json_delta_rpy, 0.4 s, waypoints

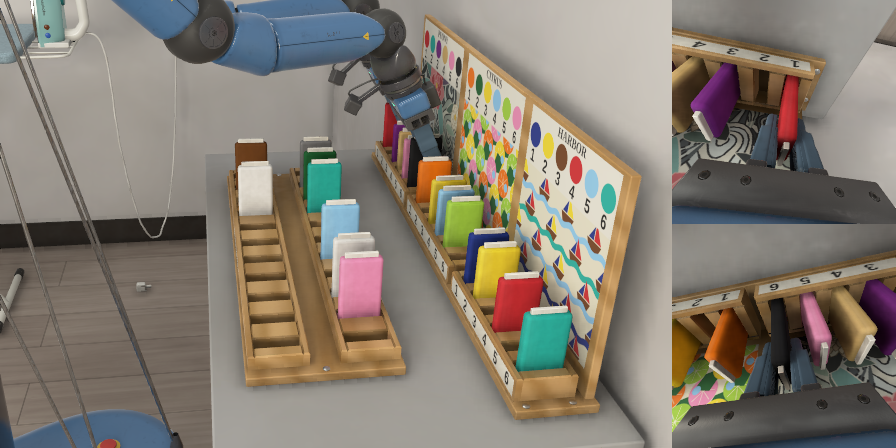R 685 38 939, 42 -1 -91, 1 100 0, 20. L 685 232 939, 42 0 -91, 1 100 0, 20. Base. Camera 311 -1162 1412, 16 88 -44, 99 -16 3

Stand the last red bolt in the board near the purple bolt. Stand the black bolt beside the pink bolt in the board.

{"right": {"position": {"x": -0.1, "y": -0.3, "z": -16.0}, "rotation": {"roll": 0.0, "pitch": 0.0, "yaw": 0.1}, "grip": 0.37}, "left": {"position": {"x": -0.1, "y": 0.2, "z": -16.1}, "grip": 0.37}, "base": {"forward": 0.0, "left": 0.1, "turn_left": 0.0}}
